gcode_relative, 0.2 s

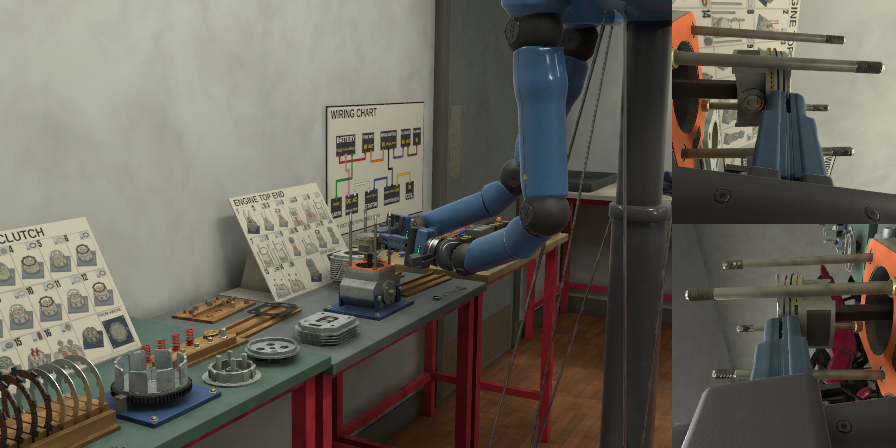R 509 -4 963, 12 99 10, 12 8 -99, 1. L 470 45 963, 99 -12 12, -13 -8 99, 1. Base. Camera -329 1968 1349, 43 -89 -17, -90 -44 0

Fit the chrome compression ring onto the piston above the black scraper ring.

T1 G91 G1 X0.2 Y0.2 Z3.3 A-1.5 B2.3 C-0.2 S0.0
T2 G91 G1 X0.5 Y0.0 Z3.7 A-1.5 B2.4 C0.0 S0.6
